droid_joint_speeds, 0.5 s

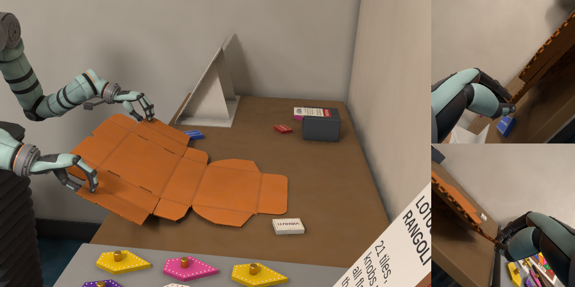R joints 10 28 -7 131 22 -66 43, 506 -233 92, 56 5 -83, 83 7 56, 1, tips 12 37 102, 18 48 105, 4 53 102. L joints 8 26 -8 131 18 -62 42, 504 227 86, 58 -6 -81, -81 7 -58, 4, tips 13 -29 105, 18 -46 106, 4 -45 106. Torso joints 195. Base. Camera 877 -1057 556, -12 92 -38, 99 14 2

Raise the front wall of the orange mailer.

[0.07, 0.01, 0.02, 0.00, 0.14, -0.18, 0.03, 1.00, 0.002, 0.003, -0.002, 0.000, 0.000, 0.000, 0.000, -0.003, 0.000, 0.13, 0.02, 0.04, 0.02, 0.25, -0.32, 0.06, 1.00, 0.010, -0.073, -0.046, -0.004, 0.045, -0.029, 0.002, 0.024, -0.016, 0.000, 0.000, 0.000, 0.000]
